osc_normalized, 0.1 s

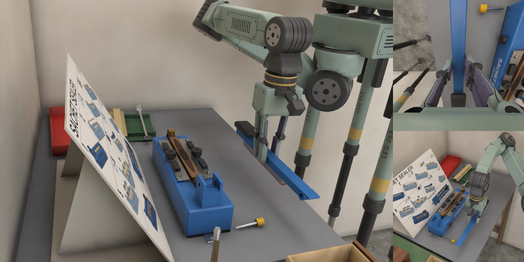R 495 97 865, 0 -1 -100, 98 -20 1, 24. Base. Camera 986 619 1201, -47 -79 -40, -87 48 7

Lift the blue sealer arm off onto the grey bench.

[-0.024, 0.016, -0.106, 0.000, 0.000, 0.000, 1.00, 0.000, 0.000, 0.000]
